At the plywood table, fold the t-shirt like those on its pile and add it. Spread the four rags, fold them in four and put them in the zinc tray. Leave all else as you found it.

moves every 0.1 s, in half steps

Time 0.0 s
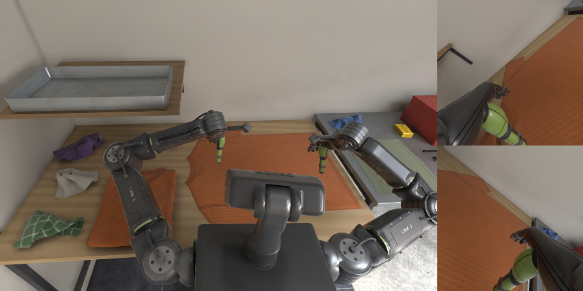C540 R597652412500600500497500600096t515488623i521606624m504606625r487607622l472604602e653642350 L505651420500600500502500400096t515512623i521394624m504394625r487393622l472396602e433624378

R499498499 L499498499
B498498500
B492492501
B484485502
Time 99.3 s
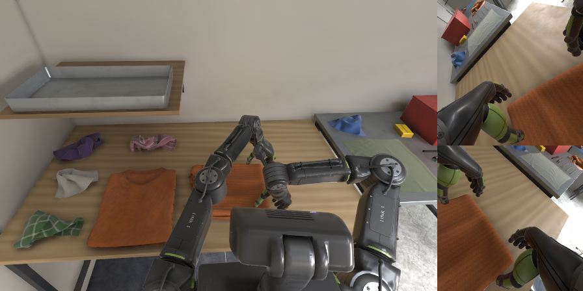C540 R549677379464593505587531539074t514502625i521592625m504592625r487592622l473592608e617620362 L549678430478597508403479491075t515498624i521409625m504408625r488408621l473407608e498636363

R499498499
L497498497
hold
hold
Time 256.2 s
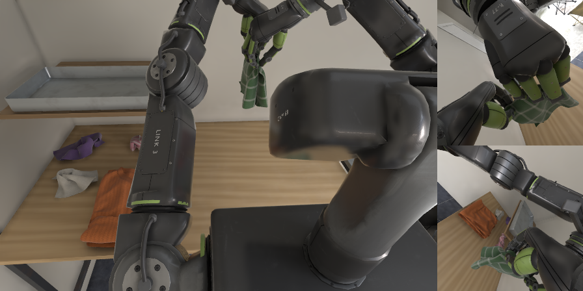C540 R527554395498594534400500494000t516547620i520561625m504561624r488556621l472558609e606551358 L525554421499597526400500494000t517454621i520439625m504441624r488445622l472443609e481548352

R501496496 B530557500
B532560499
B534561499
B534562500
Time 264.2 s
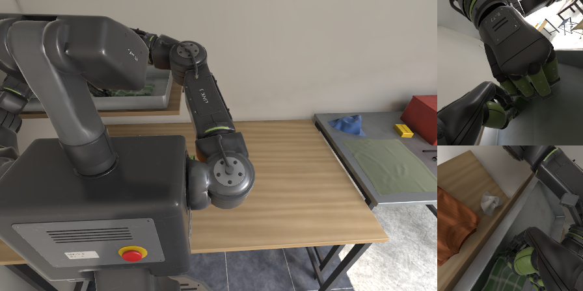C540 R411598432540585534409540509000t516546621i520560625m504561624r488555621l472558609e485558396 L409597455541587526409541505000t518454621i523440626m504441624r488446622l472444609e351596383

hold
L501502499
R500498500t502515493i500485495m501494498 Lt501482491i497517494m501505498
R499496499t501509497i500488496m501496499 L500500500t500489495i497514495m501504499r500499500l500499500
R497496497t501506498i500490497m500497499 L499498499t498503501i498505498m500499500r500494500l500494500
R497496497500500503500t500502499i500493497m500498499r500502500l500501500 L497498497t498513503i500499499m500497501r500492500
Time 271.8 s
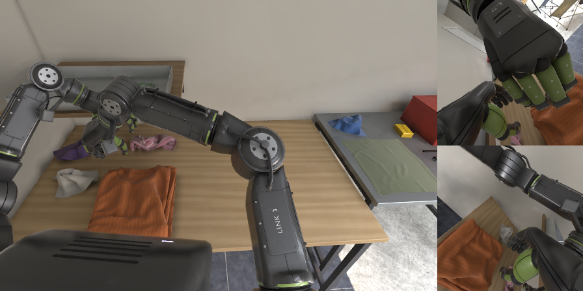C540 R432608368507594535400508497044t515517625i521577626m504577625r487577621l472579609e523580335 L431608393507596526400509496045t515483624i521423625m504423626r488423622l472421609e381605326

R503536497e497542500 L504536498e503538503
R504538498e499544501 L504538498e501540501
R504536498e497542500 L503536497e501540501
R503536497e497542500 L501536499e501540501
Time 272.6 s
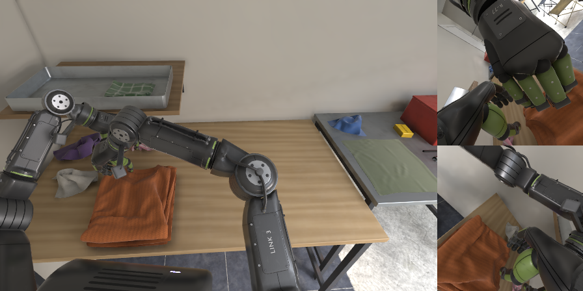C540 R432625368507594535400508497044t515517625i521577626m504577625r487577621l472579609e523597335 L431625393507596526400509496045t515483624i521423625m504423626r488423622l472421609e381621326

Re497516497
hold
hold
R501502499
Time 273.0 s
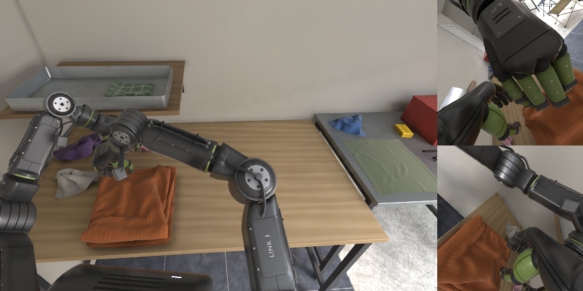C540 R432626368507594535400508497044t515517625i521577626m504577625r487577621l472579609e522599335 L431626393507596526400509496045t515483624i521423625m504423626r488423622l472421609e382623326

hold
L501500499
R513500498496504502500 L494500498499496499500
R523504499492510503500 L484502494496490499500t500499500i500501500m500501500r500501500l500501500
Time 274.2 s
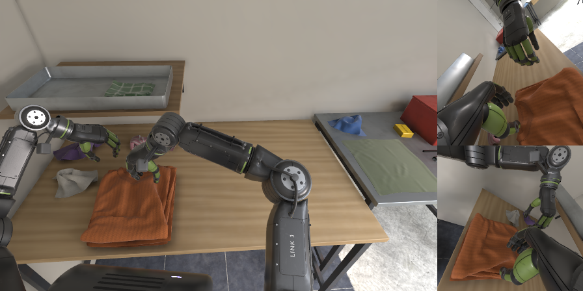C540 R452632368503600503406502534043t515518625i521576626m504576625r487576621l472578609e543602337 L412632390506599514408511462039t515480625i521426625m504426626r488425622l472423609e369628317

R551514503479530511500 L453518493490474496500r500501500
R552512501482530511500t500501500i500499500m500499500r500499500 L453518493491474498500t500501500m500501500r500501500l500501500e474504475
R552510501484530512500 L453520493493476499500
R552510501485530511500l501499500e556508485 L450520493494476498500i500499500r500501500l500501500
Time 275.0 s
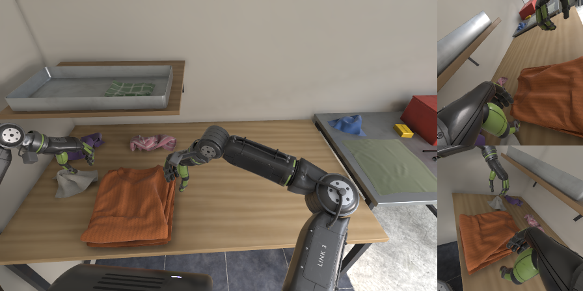C540 R473638369481597483431499572040t515519625i521574626m504574625r488575622l473577609e569607331 L390643389506600507430509429036t515479625i521428625m504428625r488427622l472425609e359633305

R550510501489532512500 L449526497499476501500i501500500
R548512503491532513500t500501500i500499500r500499500 L450528499499476501500
R548510503492532515500 L449530500499474501500i500501500
R546510503492530515500l500499500 L452530503499476501500m500501500r500501500
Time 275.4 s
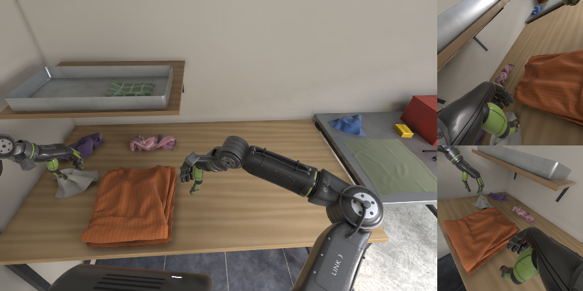C540 R483640369467593482450499587039t515520625i521573626m504574625r488574621l473576609e580610325 L378649389505600506445508417036t515479625i521428625m504428625r488427622l472425609e355635300

R544510504492532515500m500499500 L452530503499476501500
R543510506494532513500t500501500e541508466 L451530504499476501500
R543510506495532514500e535506467 L451532507499476501500
R543508506497530516500i500499500r500499500l500499500 L454534507499478501500
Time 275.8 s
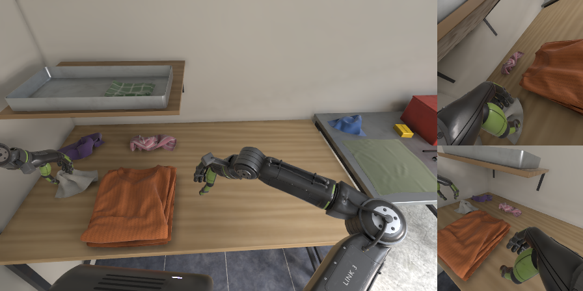C540 R491643371453588488472499596038t515521625i521573626m504573625r488574621l473576609e588613318 L367657390503600505460506408035t515479625i521428625m504429625r488428622l472425609e353638297

R542508507497532516500 L452534508499478501500
R539508508497532516500t500501500m500499500 L454536510499478501500t500499500i500499500l500501500
R536508508497530516500 L455536511499480501500i500501500
R536508508498530514500 L454536510499480501500i500501500e500504500
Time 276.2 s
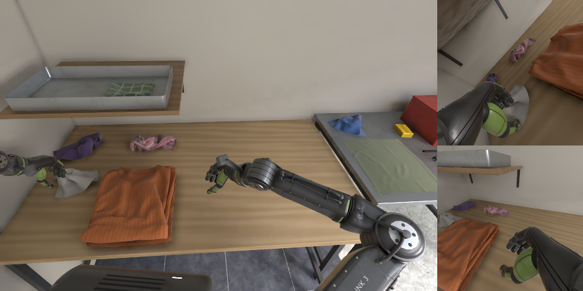C540 R499645374441581498495499600036t515521625i521572625m504572625r488573621l473575609e595616312 L357665393502600504475505403035t515478625i521428625m504429625r488428622l472426609e353640296

R530506505499528513500 L462528509499482501500e501498501
R521502503500520508500 L473520506500486503500e500500503
R513500501500512506500 L486510504
hold
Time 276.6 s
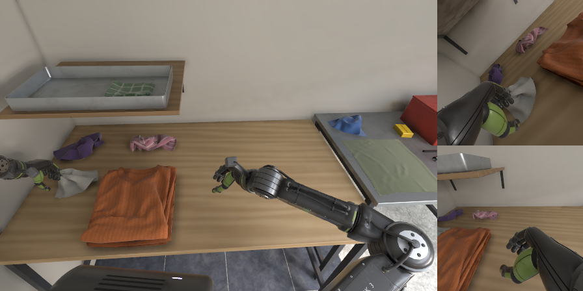C540 R503646375436576507511500599036t515522625i521572625m504572625r488573621l473575609e598619308 L350670395500600504485504401034t515478625i521429625m504429625r488428622l472426609e353640296

R501498499500500500500 L501498499500500500500
hold
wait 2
L501496499
R499500499
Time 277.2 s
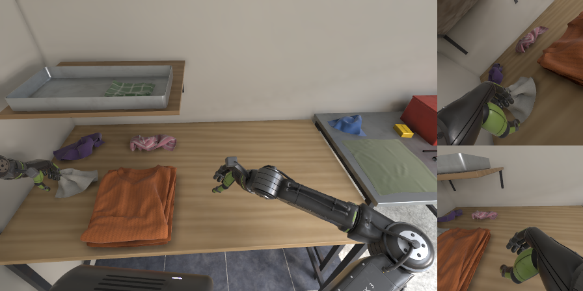C540 R503646375436576507511500599036t515522625i521572625m504572625r488573621l473575609e598619308 L350671395501600504485504401034t515478625i521429625m504429625r488428622l472426609e353640297

hold
hold
hold
L496506504
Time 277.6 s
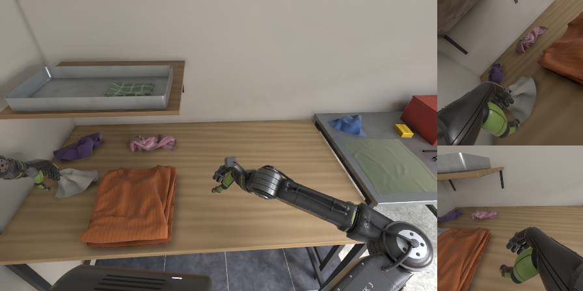C540 R503646375436576507511500599036t515522625i521572625m504572625r488573621l473575609e597619309 L350671395501600504485504401034t515478625i521429625m504429625r488428622l472426609e353640297

L492518512t500498500m500501500r500501500
L491534519497500500500t500499500
L490544526t500499500l500501500
L489548528499500501500
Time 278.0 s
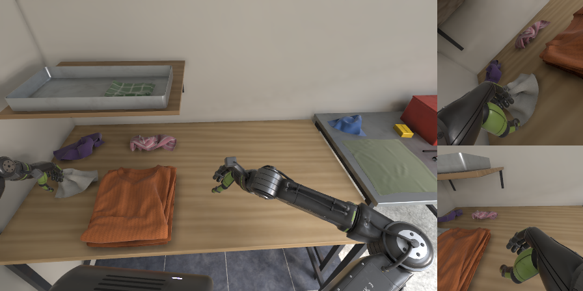C540 R503646375436576507511500599036t515522625i521572625m504572625r488573621l473575609e597619309 L348679400501600502485502401033t515477625i521429625m504429625r488429621l472427609e356642302

L487548523497500503500
L492540515
L498534506
L500528500
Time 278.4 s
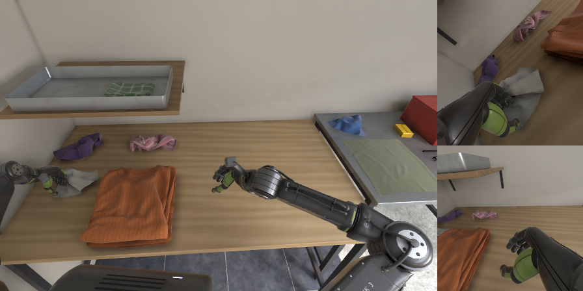C540 R503646375436576507511500599036t515522625i521572625m504572625r488573621l473575609e598619309 L346688403500600501485501401033t515477625i521429625m504430625r488429621l472427609e360645307

L501524499
L501518499
L501512499
hold
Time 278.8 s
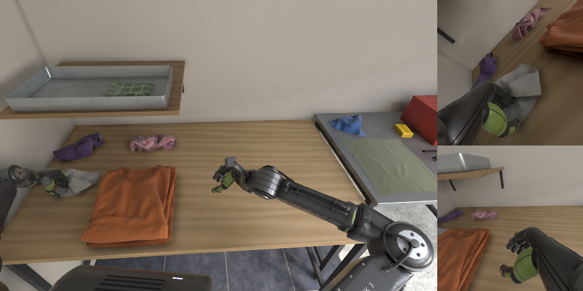C540 R503646375436576507511500599036t515522625i521572625m504572625r488573621l473575609e598619309 L346691403500600501485501401032t515477625i521429625m504430625r488429621l472427609e360647306

hold
hold
L501504501t500496499i500501500m500501500r500505500l500505500
Lt501490498i500504500m500502500
L501504501t502481495i500508498m500504499r500504500
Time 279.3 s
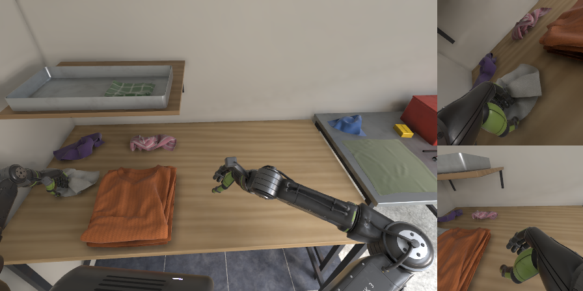C540 R503646375436576507511500599036t515522625i521572625m504572625r488573621l473575609e597619309 L346691404500600501485501401023t516470623i521432625m504432625r488433621l472431609e360647307

L501504501t503474491i500513496m500507498r500502500l500502500
L501502501t502478491i500513496m500507498r500503500l500503500
L501500501t501486495m500506499r500503500l500504500
L501498501i499506499m500504500r500504500l500504500
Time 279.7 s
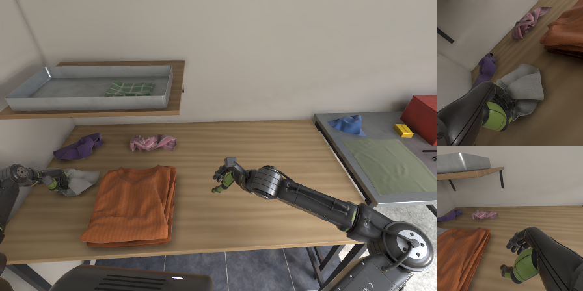C540 R503646375436576507511500599036t515522625i521572625m504572625r488573621l473575609e598619309 L346692405500600501485501401000t517450617i521441622m504440622r488437621l472435609e361647308

L500498503i499508498m500504500r500504500l500503500
L502500504t501493498i499509498m500504500r500504500l500504500
Lt501492497i500509497r500504500l500504500
L500500503i500509498m500502500
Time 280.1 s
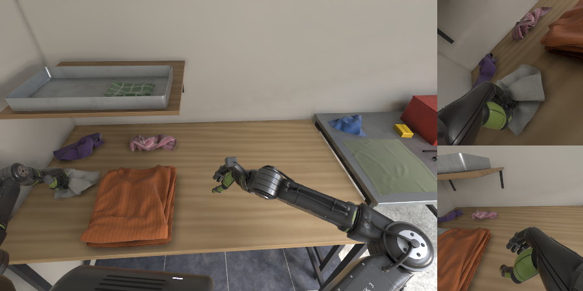C540 R503646375436576507511500599036t515522625i521572625m504572625r488573621l473575609e598619309 L346692405500600501485501401000t516450618i521442623m504444623r488442622l472440609e362647309

L502500504t499513506i500499502m500500502
Li500499502m500499503
Li500501501
Lt500501501i500498501m500498501r500504500l500504500
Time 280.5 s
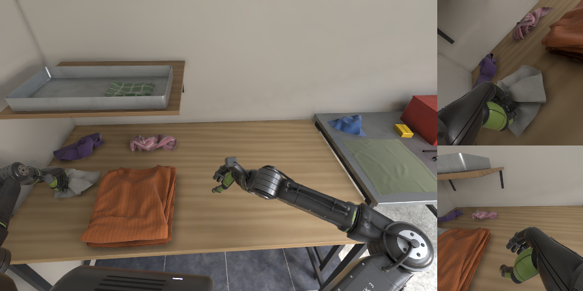C540 R503646375436576507511500599036t515522625i521572625m504572625r488573621l473575609e597619309 L346692406500600501485501401002t515462624i521445625m504445624r488443621l472441609e363647310

Lt500497501i500502501m500503501l500506500
Li500502501r500505500l501506500
Lt500496501i500503501m500503501r500505500l501506500
Lt500494500i500505500m500504500r500505500l500505500
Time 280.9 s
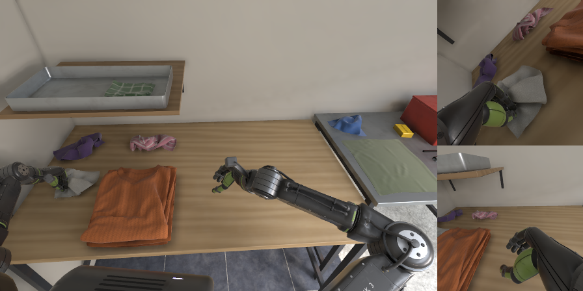C540 R503646375436576507511500599036t515522625i521572625m504572625r488573621l473575609e597619309 L346691406500600501485501401000t515459625i521447626m504449625r488450622l472449610e363647310

Li500506499m500504500r500504500
Lt500493499i500505499m500501500r500503500
Lt502481494i499511496m500505498
Lt503469487i498517493m501508496
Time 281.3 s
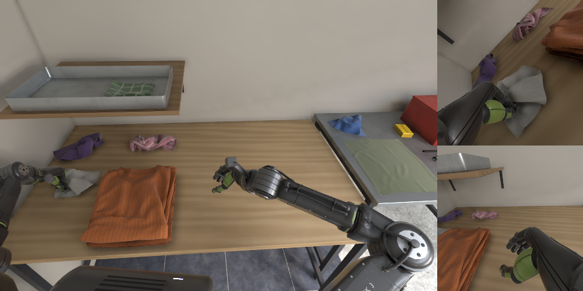C540 R503646375436576507511500599036t515522625i521572625m504572625r488573621l473575609e597619309 L347691406500600501485501401000t514456625i521449626m504451625r488453622l472451610e363647311

Lt505464482i498520491m501510495
hold
Lt505468484
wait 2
Lt505469484
L500500497t505472486i497516493m500508496r500499500l500499500
L498498496501500499500t503486494i499506498m500502498r500496500l500496500
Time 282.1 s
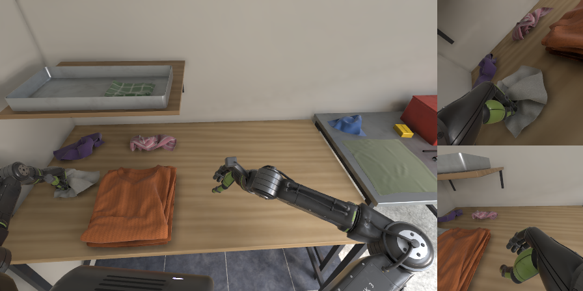C540 R503646375436576507511500599036t515522625i521572625m504572625r488573621l473575609e597619309 L347691406500600501485501401000t514452624i522450626m504451625r488453622l472451610e363647310

L498492496503500500500t501508500i499497499m500493501r500493500l499490501
L500486494506500500500t502509500i498491500m500490501r500490500l500492500
L501486496t501512500i499494499m500493500l500494499
L501490496t501511501i500491501m500492500r500492500l501493499
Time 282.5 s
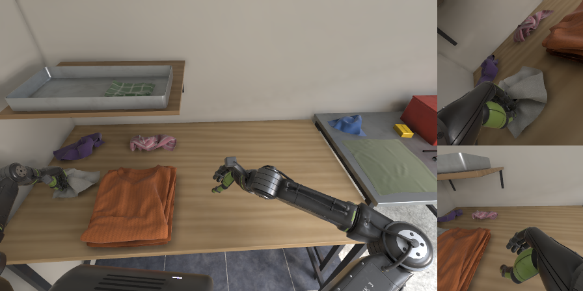C540 R503646375436576507511500599036t515522625i521572625m504572625r488573621l473575609e598619309 L346690406500600504485504401003t515461624i521443625m504443626r488443622l472442609e361647308

L501494496t500511500i500492500m500492499r500491500l501493500
L500496492m500493500l500492500
L498496487t500507500i499493500m500493500r500493500l500492500
L498498487
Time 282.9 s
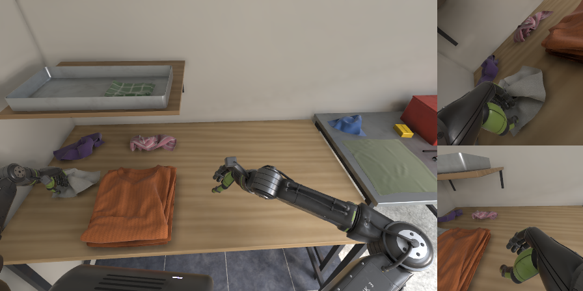C540 R503646375436576507511500599036t515522625i521572625m504572625r488573621l473575609e598619309 L346690404500600504485504401022t515472624i521435625m504434625r488434622l472432609e360647307

L498502490
L500508494
L500510497
L501510499
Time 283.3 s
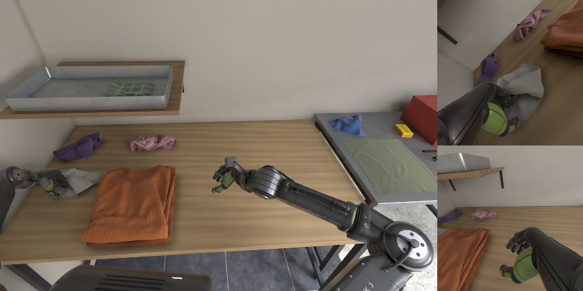C540 R503646375436576507511500599036t515522625i521572625m504572625r488573621l473575609e598619309 L345691403501600504485504401028t515474624i521432626m504432625r488431622l473429609e359648305

hold
L501506499500500500500
hold
Lt501501500
hold
Lt501497500i500503500r500506500l500506500
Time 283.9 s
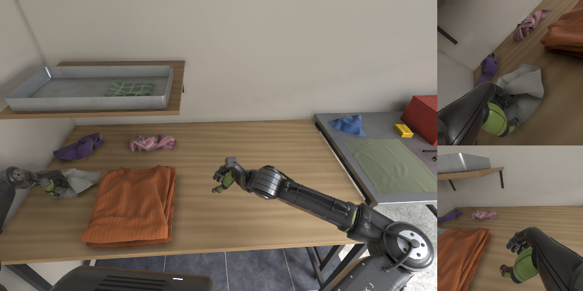C540 R503646375436576507511500599036t515522625i521572625m504572625r488573621l473575609e597619309 L345691403501600504485504401028t515475624i521432626m504432625r488431622l473429609e359648305

L501506501t501492499i500505499m500501500
L502506504499500501500t502484496i500509498m500504499
L503506505t502477492i500512496m500506498r500502500l500502500
L502504504500500500500t503477491i500512496m500507498r500502500l500502500
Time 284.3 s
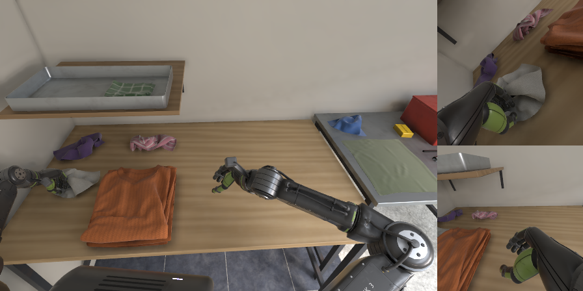C540 R503646375436576507511500599036t515522625i521572625m504572625r488573621l473575609e597619309 L346692404500600504485504401006t516459620i521441624m504436624r488437622l473435609e360648307

L500502500t501486495m500505499l500502500
L500500500t501490497i500508498m500504500r500502500l500503500
L501500501503500500500i499509498m500504500r500503500l500503500
L502500504t499514506i500497502m500500502r500502500
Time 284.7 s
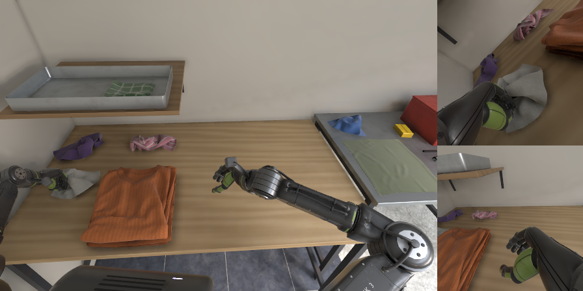C540 R503646375436576507511500599036t515522625i521572625m504572625r488573621l473575609e598619309 L346692405501600505486505401000t516451618i521443623m504442623r488440622l473438609e360648307

L502500504t499511505m500497502r500503500l500503500
L503500503501500501500t501500501i500501500m500500501r500503500l500503500
Lt500502501i500497501m500499501r500503500l500503500
L501502499500500500500t501498500i500500501m500501500
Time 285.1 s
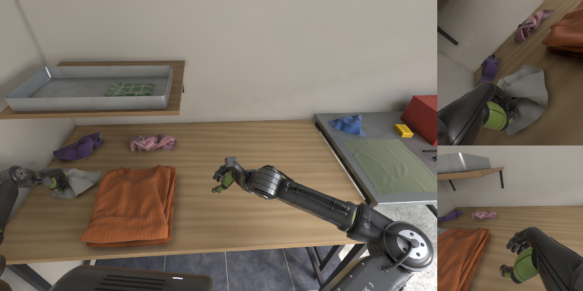C540 R503646375436576507511500599036t515522625i521572625m504572625r488573621l473575609e597619309 L346692406501600506486506401000t516457622i521443624m504442624r488444622l473442609e361648307

Lt499507503i500498502m500500501r500497500l500497500
Lt500503501i500498501r500501500l500501500
Lt500494498i500502499m500502499r500503500l500503500
Lt502484494i500508497m500505498
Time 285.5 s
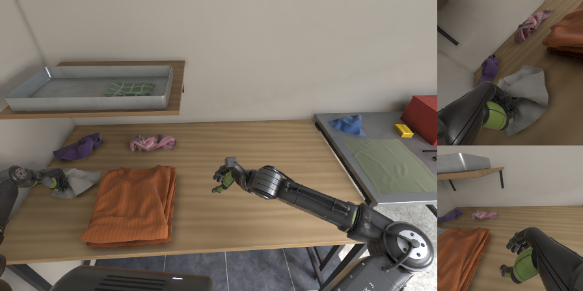C540 R503646375436576507511500599036t515522625i521572625m504572625r488573621l473575609e597619309 L346692406501600506486506401001t515459623i521444625m504442625r488445622l472443609e361648308

Lt503475488i499513495m500508497
Lt503478489i499512495
Li499513495r500501500l500501500
L500502497t500506504i500502501m500501502r500505500l500504500
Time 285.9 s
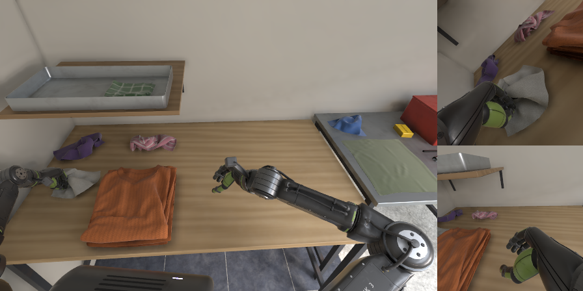C540 R503646375436576507511500599036t515522625i521572625m504572625r488573621l473575609e598619309 L346692406501600506486506401000t515451621i521444624m504447624r488447622l472445609e361648308

Lt500505504m500502502l500505500
Li500504501m500503501r500505500l500505500
Lt501497501i500505500m500505500
Li500507499m500506500
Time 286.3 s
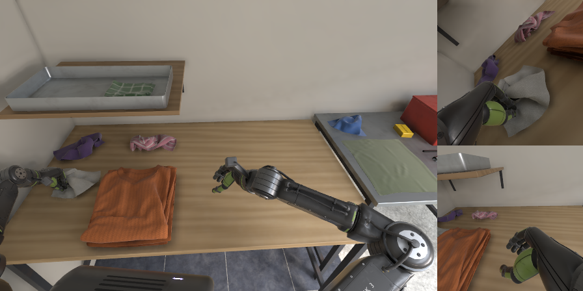C540 R503646375436576507511500599036t515522625i521572625m504572625r488573621l473575609e597619309 L346691406501600506486506401000t514456625i521446627m504449626r488452622l472451609e361648308

Lt501493497i500507497m500503498
Lt503478491i499515494m501507496
L501498499500500500500t504466484i498520491m501510495
Lt505465483i497519491
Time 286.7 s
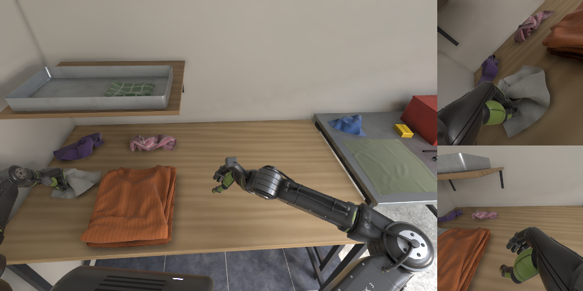C540 R503646375436576507511500599036t515522625i521572625m504572625r488573621l473575609e597619309 L346691406501600506486506401000t514455625i522451625m504452625r488453622l472451609e361648308

L500496500m501510495
hold
hold
hold
L501492499t506470485i497519491
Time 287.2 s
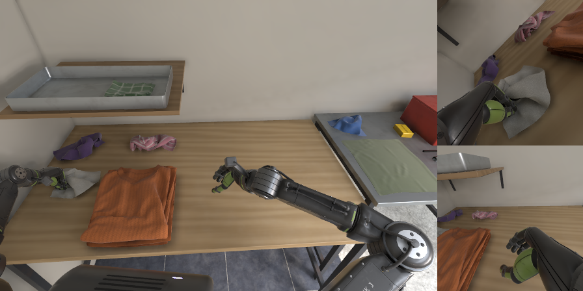C540 R503646375436576507511500599036t515522625i521572625m504572625r488573621l473575609e598619309 L346691406501600506486506401000t513451624i522449626m502452625r488453622l472451609e361648308

L500488497500498500500t505475488i497517492m502507496r500499500l500499500
L499484499500496500500t503494496i499505497m502499498r500493500l498493500
L497484500499496501500t502504500i499501499m501497500r500494500l500495500
L496488499499496501500t502516501i499490500m501486500r500483502l501489500
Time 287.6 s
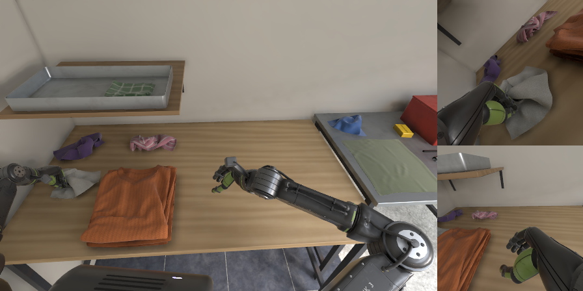C540 R503646375436576507511500599036t515522625i521572625m504572625r488573621l473575609e598619309 L345689406501600506488506401000t514453623i522447626m503450625r488448622l471446609e361647308

L496492499500494500500t501510501i499497499m501494500r500495500l501495500
L494492498500494500500t501517501i499488500m501489500r500490499l500488500
L494492498499494501500t500506500i499496500m500496500r500498499l500495500
L494494498497494500500t500512500i500488500m500488500r500491500l499488500
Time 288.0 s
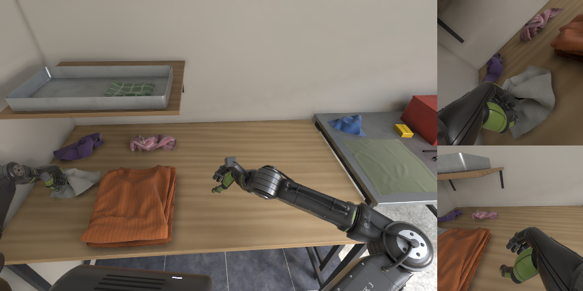C540 R503646375436576507511500599036t515522625i521572625m504572625r488573621l473575609e598619309 L344688406500600505492505400017t515469625i521437626m504438625r488437622l472435609e361646308

L494496498499494499500t500503500i500496500m500495500r500496500l500496500
L493496499500492500500t500510500i500489500m500489500r500490500l500489500
L493496499499492501500t500504500i500496500m500496500r500495500l501496500
L493498499499494501500t500509500i500492500m500492500r500491500l500492500
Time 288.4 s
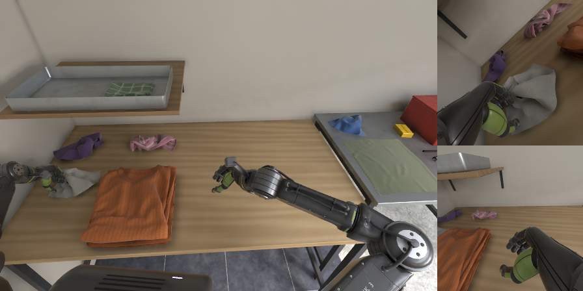C540 R503646375436576507511500599036t515522625i521572625m504572625r488573621l473575609e598619309 L342688406500600504497504400035t515478625i521428626m504428625r487428622l472425610e361646308

L493504499500496500500
L496512499500498500500
L499518499
L501516499
